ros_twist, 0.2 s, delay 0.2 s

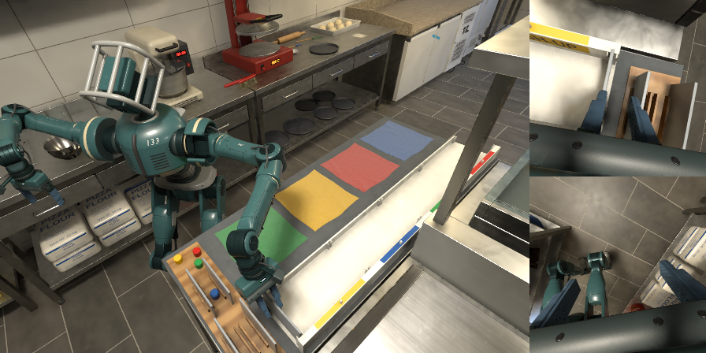R 312 -322 184, 0 0 -100, 0 -100 0, 110. L 554 545 120, 27 32 -91, 76 -65 0, 30. Base. Camera 891 655 876, -73 -19 -65, -18 98 -9

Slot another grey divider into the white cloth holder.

right_twist: {linear: {x: 0.000, y: 0.000, z: 0.000}, angular: {x: 0.00, y: 0.00, z: 0.00}}
right_gripper: {position: 0.110}
left_twist: {linear: {x: 0.077, y: -0.092, z: -0.002}, angular: {x: 0.00, y: 0.00, z: 0.00}}
left_gripper: {position: 0.030}
cmd_vel: {linear: {x: 0.000, y: 0.000}, angular: {z: 0.00}}
